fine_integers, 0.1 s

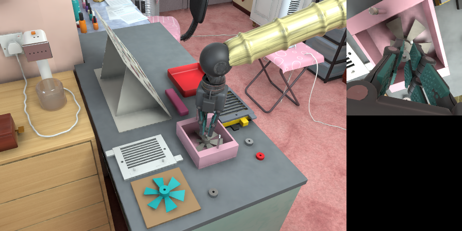R 721 -165 84, 0 0 -100, -88 -47 0, 13. Base. Camera 331 394 705, 52 -55 -65, -71 -70 2
72062,-16469,8420,-26880,16168,16,1324,0,0,0

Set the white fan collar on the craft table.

71401,-16198,11618,-26852,16236,33,971,-4,0,-4
